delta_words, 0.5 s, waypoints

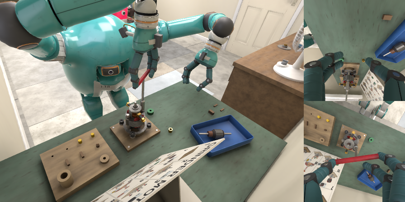R -6 280 446, 0 100 -2, 46 2 89, 74, tips 0 -49 145, 12 57 146, -12 26 145. L 198 394 588, -32 91 -27, 64 0 -77, 49, tips 0 34 146, 12 -33 147, -12 -33 147. Base. Camera 526, 4 65 76, 100 -7 0

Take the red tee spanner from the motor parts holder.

R left 5 near 1 cw 55 close 15t500521498i500466498m500500500 L right 0 open 1t500500500i500499500m500500500 B500500500
